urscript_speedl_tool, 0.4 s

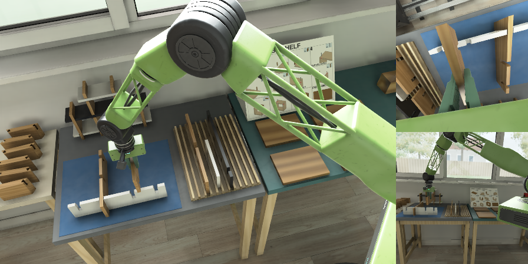R -286 940 648, 0 100 0, -97 0 -22, 11. Base. Camera 1099, -5 76 65, 100 7 0

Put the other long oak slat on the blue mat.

speedl(in_tool([-0.002, 0.064, 0.056, 0.00, 0.00, 0.00]), a=5)
rq_move(255)
set_base([0.000, 0.000, 0.000])
